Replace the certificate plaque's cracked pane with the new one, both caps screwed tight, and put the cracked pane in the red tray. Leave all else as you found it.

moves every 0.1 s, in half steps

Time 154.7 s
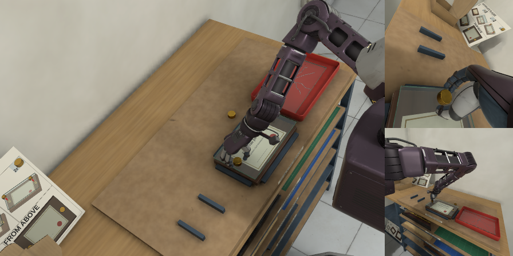C551 R495760418500600500405500470033t513516604i520562605m505562606r492534555l482533550e554671458

Rt500505500i500496500m500495500e509508505
R499498498m500494500
R499498498500502500500t500505500i500496500
R499498498500504500500t500504500i500496500m500497500e511512505
R501500496500510500500t500509498i500496499m500495498
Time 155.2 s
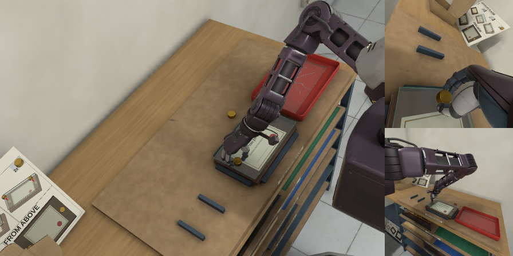C551 R495760418500600500404500471024t513521605i520558605m505556606r492534555l482533550e555673459

R501500496500522500500t502524492i499489497m500489495r500500498l500500498e524538509
R499500496500556500500t504535483i498483494m499482491l501500498e533576508
R499498498500592500500t505532485i498485495m499484492r500500497
R501498498502612501500t505531486m499484493l501501498e482574482
R499498498502614501500t505526490i497487496m500485494r500500498e439534467
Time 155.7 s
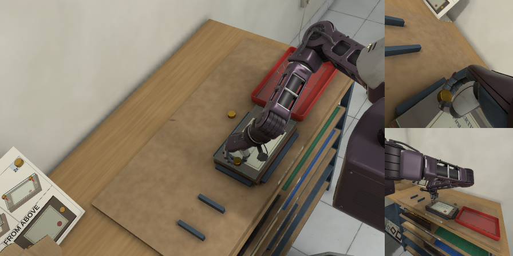C551 R495760418501600500407501537018t512525604i521555605m504555605r492534552l483533547e558689459

R497500495500604500500t504521493i498490497m501488496r500500498l500500498e404480457
R499500496500594500500t503515495i498493498m501491497r500500498l500500498e373424436
R501500498502596499500t502509498i499496499m501494498r500500498e363396414
R501500498502604499500t502506499i499497500m500495499r500500498l500500498
R500498500502614499500t502504499i500498500m500496499r500501498l500501499
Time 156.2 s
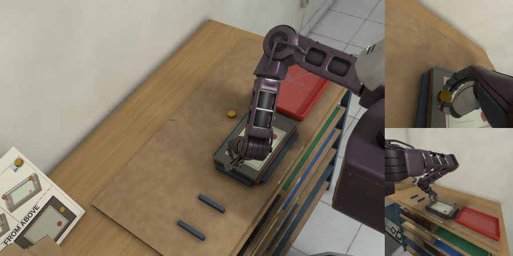C551 R495760418500600499471501596020t512523604i520556605m505555605r492534550l482533544e531675442

R500500500502616499500t502504499m500497499e428452410
R500500500502616499500t501503499e445470423
R499498498502616499500t500505499r500501501l500500501e467492449
R501500498500616500500t501509498i499496499m500496499e479508467
R500500500500614500500t502514496i499494498m500493497r499501500l500501500e486510477
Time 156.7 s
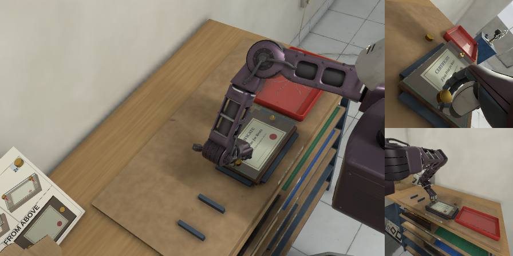C551 R495760418500600500559500581021t513522604i520556605m505555605r492535549l482534545e519670426

R500500500500614500500i499493498r499501498l500501499e491508483
R501500498500614500500t502515496e496510493
R501498498500614500500t502515496m500493498l500500499
R500500500500616500500t502516496i498493498l500500499e514522529
R502500501500614500500t502515496
